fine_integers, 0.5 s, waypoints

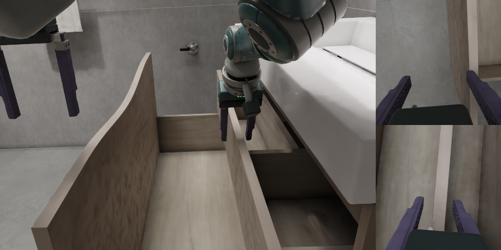R 477 -272 657, 37 0 -93, 0 -100 0, 42. L 292 42 802, 0 0 -100, 0 -100 0, 80. Camera -150 -188 963, 91 3 -41, 1 -100 -5
47684,-27240,65689,30816,29,5943,4200,29244,4192,80228,-31414,8,6,8000

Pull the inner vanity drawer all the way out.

47685,-27237,64889,30812,22,5944,4200,29212,4193,79488,-31417,5,1,8000
